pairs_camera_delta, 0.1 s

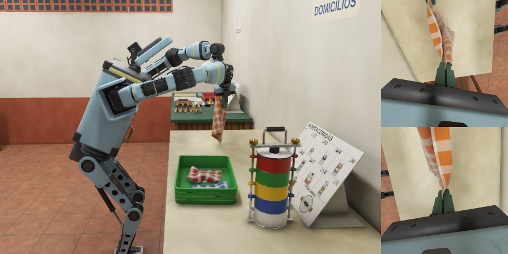R 192 -121 1686, 6 84 54, 98 -15 12, 2. L 174 -258 1818, 8 98 20, -91 -1 42, 2. Base. Camera 580, 0 -97 -25

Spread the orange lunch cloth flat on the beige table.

R: position x=+12 y=-5 z=-14 rotation rx=-3.8 ry=+1.9 rz=-1.4 grip=-2 | L: position x=+12 y=+4 z=+7 rotation rx=+0.7 ry=-4.8 rz=-3.3 grip=-2 | base forward=+0 left=+0 turn_left=+0.0
